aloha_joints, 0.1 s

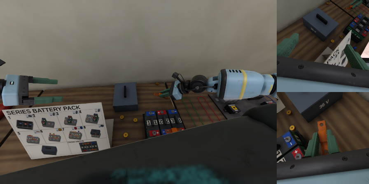R joints 110 70 -122 117 -87 21 -18, 456 -246 163, 41 58 -70, 83 -56 1, 19. L joints 47 68 -20 118 -74 64 -30, 446 259 335, 36 -74 -57, -90 -43 -1, 110. Torso joints 494. Base. Camera 121 -17 615, 64 -14 -75, -22 -98 0
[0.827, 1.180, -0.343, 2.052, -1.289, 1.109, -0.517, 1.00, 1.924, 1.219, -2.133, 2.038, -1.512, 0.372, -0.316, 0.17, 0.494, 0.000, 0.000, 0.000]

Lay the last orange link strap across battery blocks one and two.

[0.827, 1.180, -0.344, 2.052, -1.289, 1.110, -0.517, 1.00, 1.888, 1.237, -2.087, 2.080, -1.347, 0.433, -0.575, 0.00, 0.494, 0.000, 0.000, 0.000]
